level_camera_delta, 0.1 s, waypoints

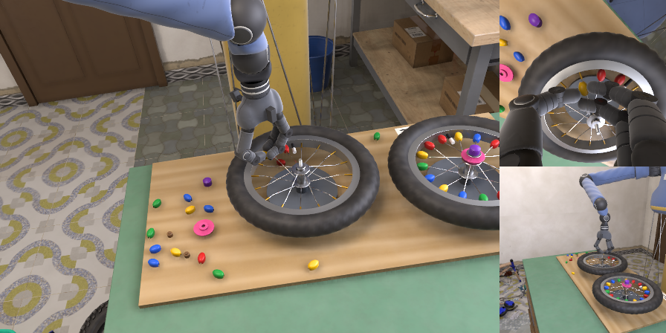R -38 679 783, 3 100 -1, 76 -2 64, 1, tips 0 -15 159, 15 16 161, -15 3 158. Camera 789, -8 67 74, 99 11 0

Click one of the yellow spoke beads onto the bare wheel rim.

R493506502500500500499t500505497i500492496m500501500
